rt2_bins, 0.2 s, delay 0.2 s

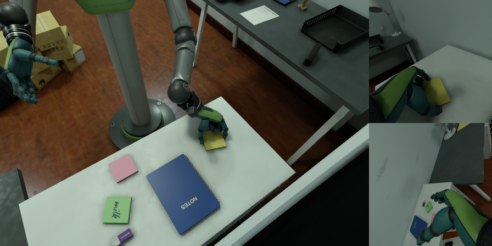R 535 -184 289, 68 70 -21, 60 -70 -40, 96, tips 15 -12 123, 21 106 124, 4 106 125, -13 107 122, -28 104 102. L 668 288 15, 45 0 -89, 0 -100 0, 48, tips 16 -3 124, 15 -88 125, 6 -44 70, -10 -40 62, -21 -39 56. Camera 1031 86 714, -54 14 -83, 23 97 1

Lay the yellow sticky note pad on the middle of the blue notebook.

0 128 128 128 128 128 128 0 128 128 128 128 128 128 128 128 128 128 128 128 128 128 128 138 117 143 128 128 107 167 128 128 129 128 128 128 128 128 127 128 128 127 128 128 127
